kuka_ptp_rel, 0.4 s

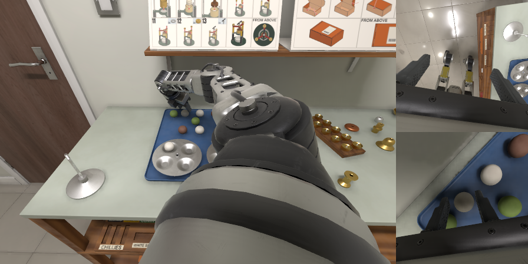R joints 61 67 -74 44 -123 71 90, 390 -726 51, -12 -51 -85, -97 24 0, 47. L joints 140 6 -122 61 -37 98 -136, 462 48 434, 0 0 -100, 0 -100 0, 110. Torso joints 393. Base. Head -69 40. Camera 70 -79 496, 28 -72 -64, -93 -36 0

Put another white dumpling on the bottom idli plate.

R: PTP_REL {A1 -1.79, A2 -1.94, A3 -0.17, A4 -2.97, A5 0.38, A6 -2.68, A7 -0.28}
R: GRIP(42.1)
L: PTP_REL {A1 0.01, A2 0.04, A3 0.00, A4 0.05, A5 0.00, A6 -0.02, A7 0.00}
